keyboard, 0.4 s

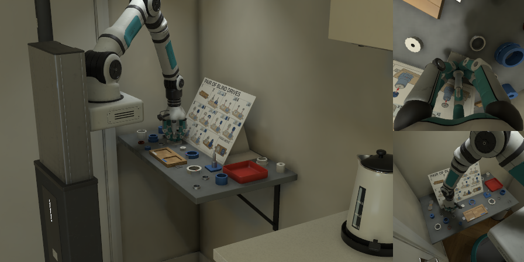R -102 765 2254, 0 100 0, 0 0 100, 16, tips 0 -15 147, 14 -5 146, 10 13 146, -10 14 147, -16 -5 146. Base. Camera 792, 0 31 95, 100 1 0

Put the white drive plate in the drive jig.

> a16 r32 s54 x15 index 1 0 1
